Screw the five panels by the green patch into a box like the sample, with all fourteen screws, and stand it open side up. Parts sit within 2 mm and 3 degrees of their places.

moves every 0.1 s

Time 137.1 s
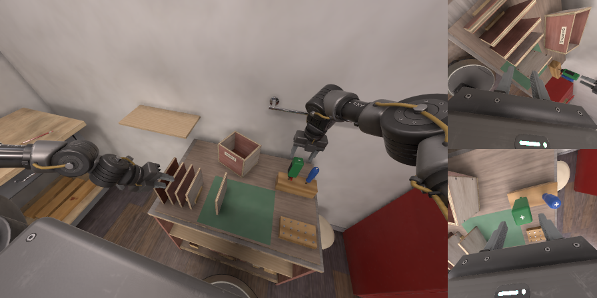C547 R584633368500600501596501472066e589544308 L447636338551580533576441526035e356553300

L501517494517511498500e495513487
L501518494519509498500e497515491
L501519495519507499500e501519498
L500520495520505500500e506524505
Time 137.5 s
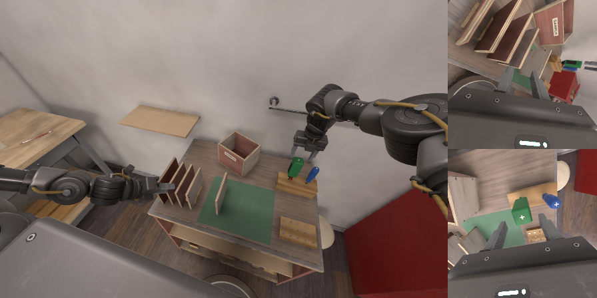C547 R584633368500600501596501472066e589543308 L447643335557569544577436500035e355558297

R500501500 L500520496520503500500e509530508
L501519497521502501500e512537509
L501518498521501502500e514543506
L501519498521500503500
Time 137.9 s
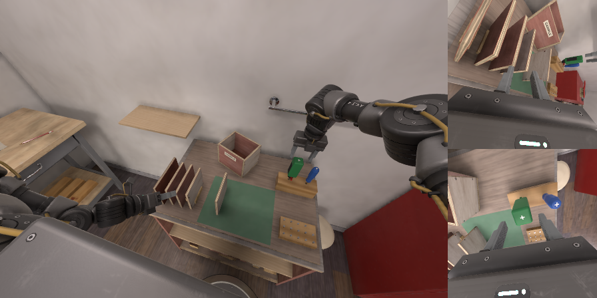C547 R584634368500600501596501472066e588544308 L447651334558556560578440480035e359572300

L500518498520499503500
L501518499520498504500
L501517499520497505500e519549488
L501518499520497506500e517548479
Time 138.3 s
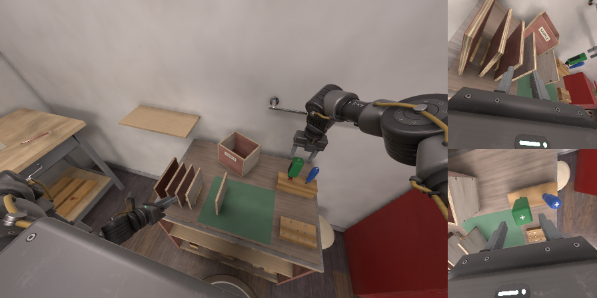C547 R584634368500600501596501472066e588544308 L447659333554540574581453466035e367591299

L500517499519496507500e516545473
L500517500519495507500e518544470
L500517500519494507500e519542468
L500517501518493508500e521539466
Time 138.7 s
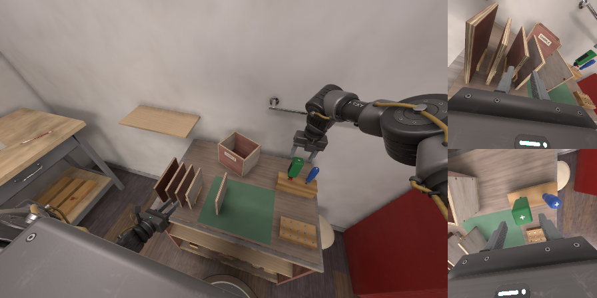C547 R584633368500600501596501472066e588544308 L447666333546524586587471461035e373609287

L500517501517493509500e523537465
L500517501516493509500e525534464
L500517500516492509500e528533465
L500514500513493507500e527527469
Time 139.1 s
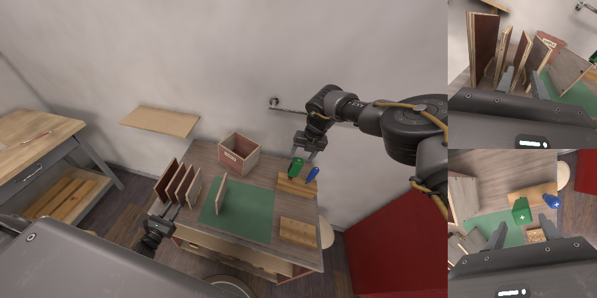C547 R584634368500600501596501472066e588544308 L446673334535507593594491466035e383623273

L500511500510494506500e522520475
L500506501506496504500e514511483
L500503500e506506490
Le501501496
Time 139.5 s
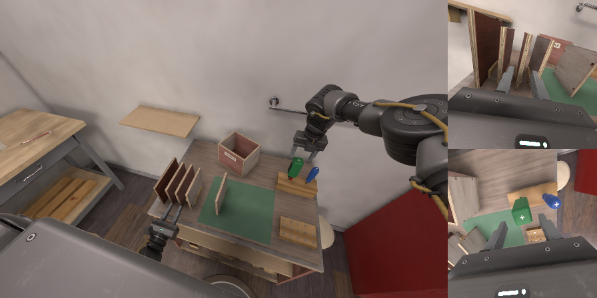C547 R584634368500600501596501472066e588544308 L446676334529500596596500471035e390629265

L500500500
hold
hold
R500503500500499500500 L501500503
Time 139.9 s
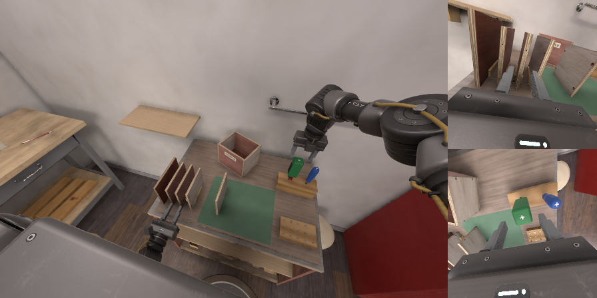C547 R584634368500600501596501472066e588544308 L446676334529500596596500471035e390629265

R500507500500498500500 L502500507e500501499
R500516500500496500500 L504500515e502501499
R501525500500496500500 L507501522e504502501
R501534500500497500500 L509501530e506503504
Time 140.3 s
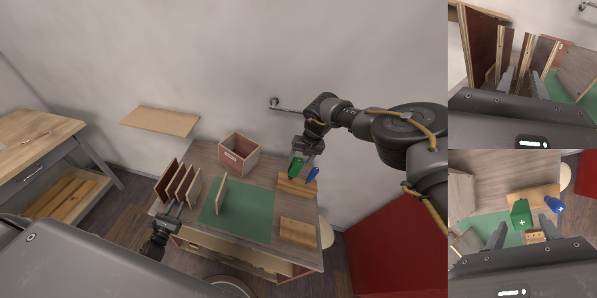C547 R584641368500600501597501476066e587548308 L448676341529500596596500471035e391629265

R500540500 L510501534e508505505
R499538500 L509500531e508503507
R500534500 L508499524500501500465
R500525500 L505500515
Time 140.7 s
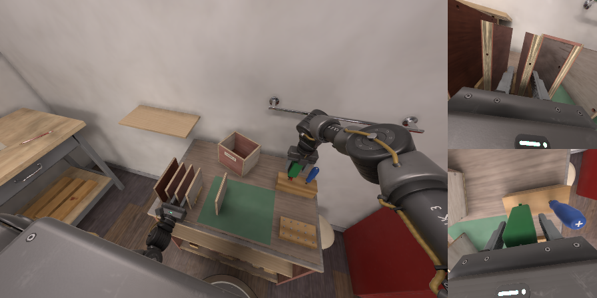C547 R584656368499600500597501477066e582560308 L452676352530500595595500470035e394631268

R500516500500500500460 L502500508
R500507500500500500460
R500504500500500500460
R500502499500500500460
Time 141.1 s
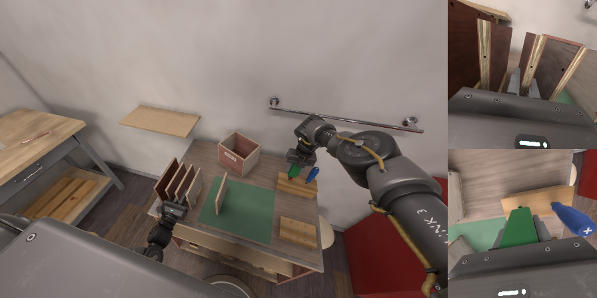C547 R584659368499600501597501477042e580565308 L452676354530500595595500470011e395631269

R500502499500500500460
R501502499500500500490
R501502499500500500490
R501502499500500500490
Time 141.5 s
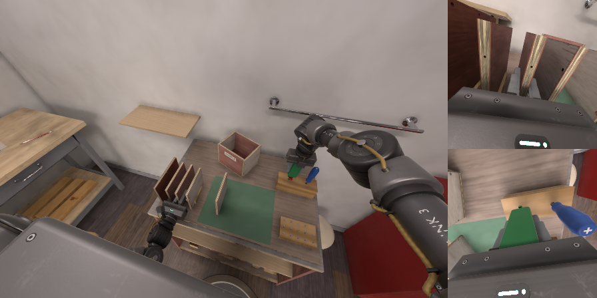C547 R584659368500600501597501477042e580564308 L452676354530500595595500470011e395631269

hold
hold
hold
hold
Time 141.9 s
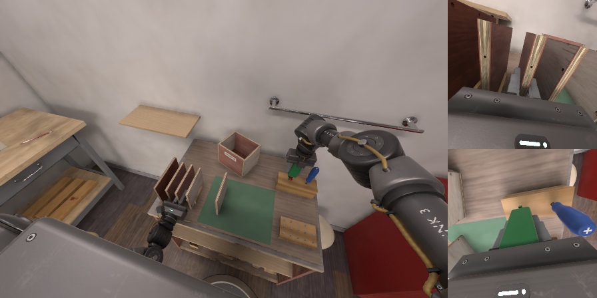C547 R584659368499600501597501477042e581564308 L452676354530500595595500470011e395631269

R500499499 L501497500
R500495499 L501492500
R500486499 L501480500
R501475499 L500468500
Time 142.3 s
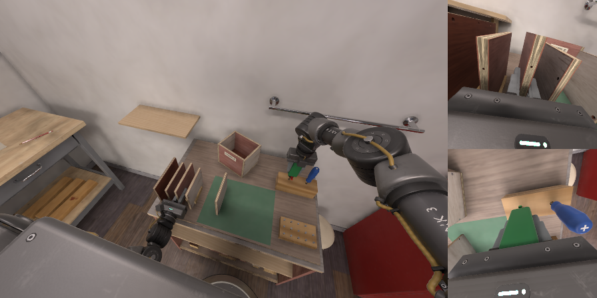C547 R584656367500600501597501477042e582562308 L452671353529501596596500471011e392630269

R501466499 L500455499
R501460499 L500447499
R500461500 L500443499
R500466500 L500444500
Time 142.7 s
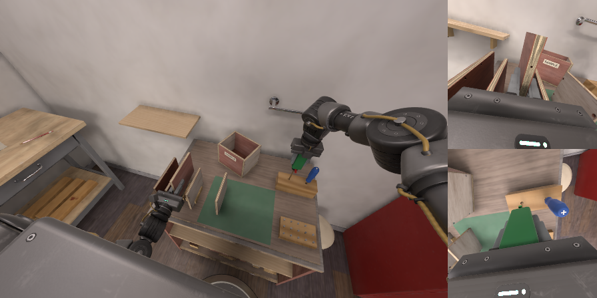C547 R584641368500600501597501477042e587550308 L452651353530501595595500470011e382622272

R500477499 L500448500
R500486499 L500456500
R500495499 L500472499
R500497500 L500485500
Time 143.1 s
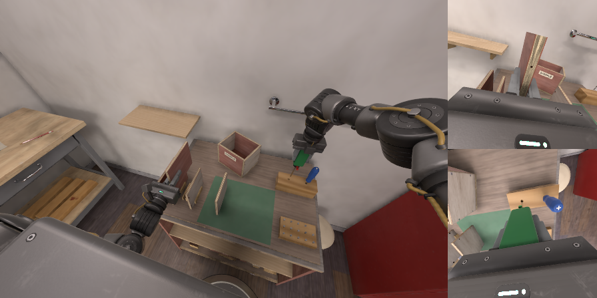C547 R584637368500600501597501477042e588546308 L452636353530501595595500470011e376616274

L500495500e500499504
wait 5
L500499499
hold
hold
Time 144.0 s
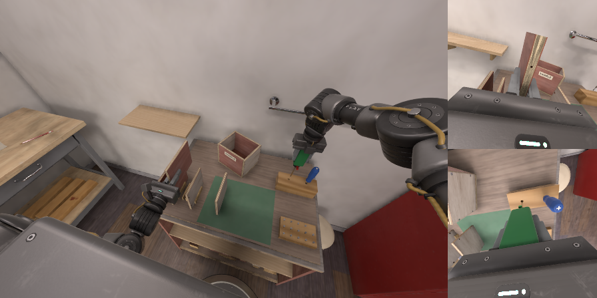C547 R584637368500600501597501477042e588546308 L452635353530500595595500470011e375615275

R499492495 L504497498499502501500
R498483489 L510494496497504502500
R497471480500501500500 L518490494495509504500
R495462471 L525488491493513506500
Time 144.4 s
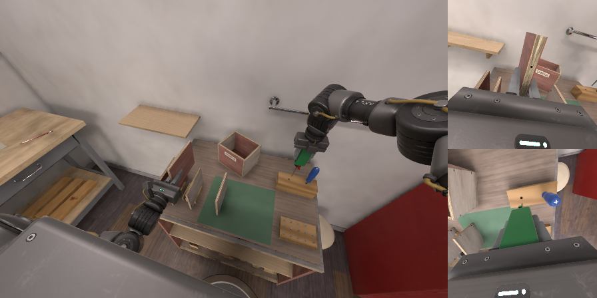C547 R583631364500600501597500477042e594539305 L456633352536506593593501464011e374613277

R494456464 L529487489492515507500
R493455460499501501500 L531486488491515508500
R492458457499502501500 L532487487491516509500
R492461455499502500500e526465475 L534487487491516509500
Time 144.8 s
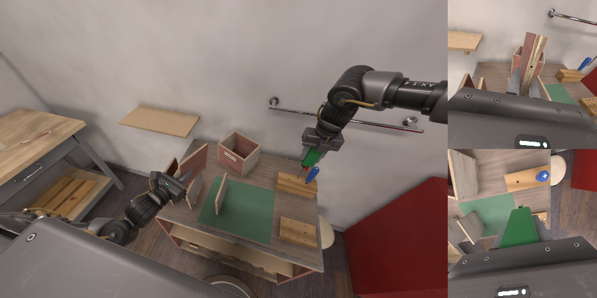C547 R580614349500600501597501475042e608525296 L468628348553522582583505445011e370606285

R492466452499502500500e522466475 L535488486491515509500
R491470449499502500500e518464473 L537488486491515510500
R491477450499502501500e516472475 L537490485492515511500
R492482454e513480479 L537492484492514511500
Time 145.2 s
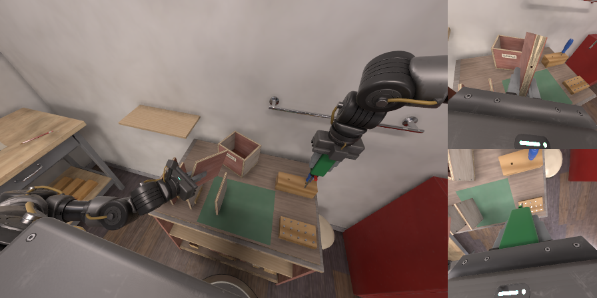C547 R577602330500600501596500472042e617512286 L483624343564540566569508428011e372600299

R494489468499501500500 L534495486493512510500
R497495483499501500500 L529497489494509509500e526471553
R499498492 L527499490494508509500e534464558
R499498496 L526500490494507509500e546455564
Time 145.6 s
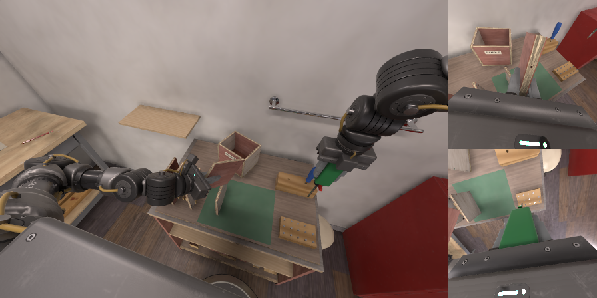C547 R576599320500600501596500471042e620509282 L496623337566554552557510418011e383589320

L525502490494506509500e560446567
L525503490494505509500e573438563
L527505490494505511500e591429556
L532509489493504514500
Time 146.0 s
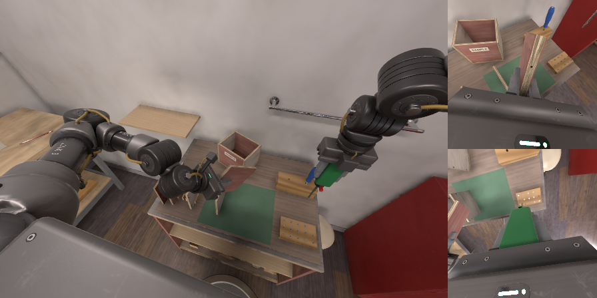C547 R575599320500600500596500471042e620509282 L506624333562566542548510413011e410567344

L535514488492503516500
L537518488491500518500
L536522486490498518500
L533526486490496517500
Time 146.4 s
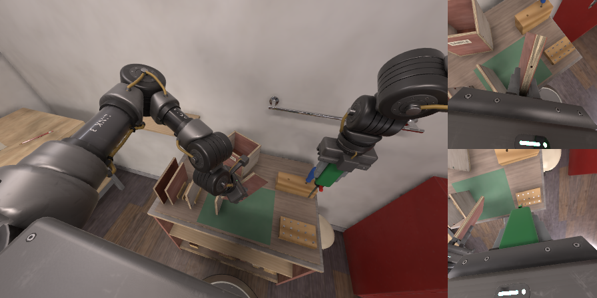C547 R575599320500600500596501471042e619509282 L520631328545583532545510411011e453545349

L529529487490495516500
L526532488489493514500
L524532489489491513500
L522534490489490512500
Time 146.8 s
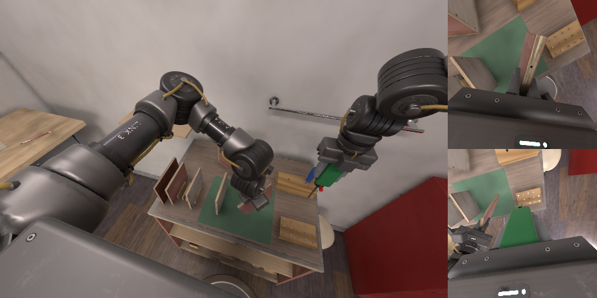C547 R575599320500600500596500471042e620509282 L532644323523595521551507414011e475550344

L520534490489489512500
L517536491488489511500
L515534492489489509500
L511529494490491507500
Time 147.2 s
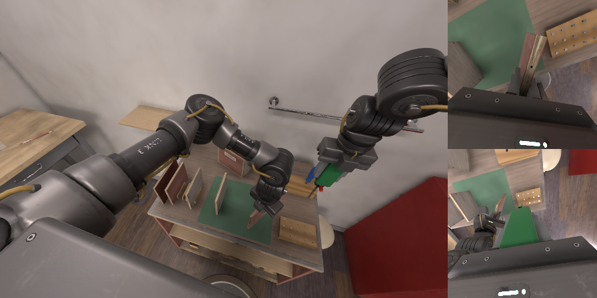C547 R575599320500600500596500471042e619509282 L539659320505600507563502423011e487561337

L508520496493493504500
L504510498496496502500
L501503499
hold
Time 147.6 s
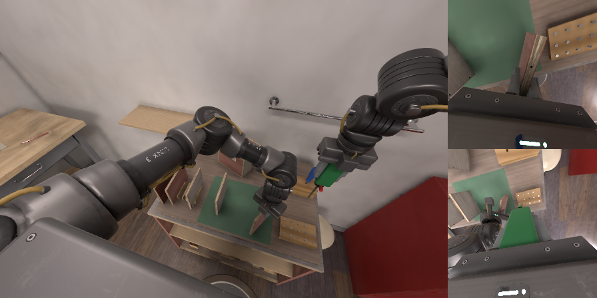C547 R575599320500600500596500471042e619509282 L541664319500600500568500427011e490566334

hold
L500499500
hold
hold
hold
